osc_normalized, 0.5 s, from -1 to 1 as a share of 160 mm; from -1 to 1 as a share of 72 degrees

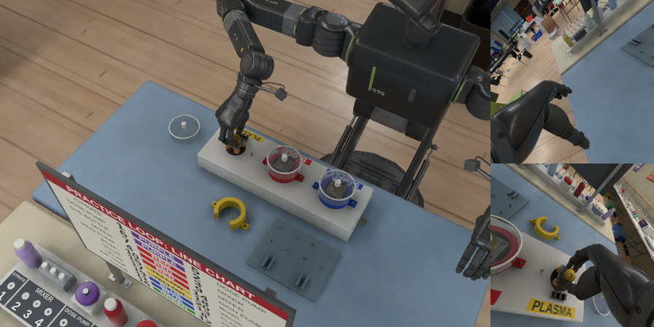R 394 -338 108, 0 0 -100, 99 -17 0, 24, tips 8 28 123, 24 67 125, 6 66 125, -10 42 56, -22 41 51. L 438 327 180, 0 0 -100, -100 0 0, 96, tips 15 12 123, 21 -106 124, 4 -106 125, -13 -107 122, -28 -104 102. Base. Camera 1130 147 1200, -50 -31 -81, -53 85 0

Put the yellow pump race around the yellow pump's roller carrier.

[0.416, 0.205, 0.008, 0.000, 0.001, -0.307, -0.78, 0.029, -0.180, 0.004, -0.006, 0.181, 0.001, 0.000, 0.183, 0.001, 0.001, -0.004, 0.039, 0.001, -0.009, 0.036, 0.000, -0.001, 0.000, 0.000, -0.002, 0.000, -1.00, 0.000, 0.000, 0.000, 0.000, 0.000, 0.000, 0.000, 0.000, 0.000, 0.000, 0.000, 0.000, 0.000, 0.000, 0.000, 0.000, 0.000, 0.000]
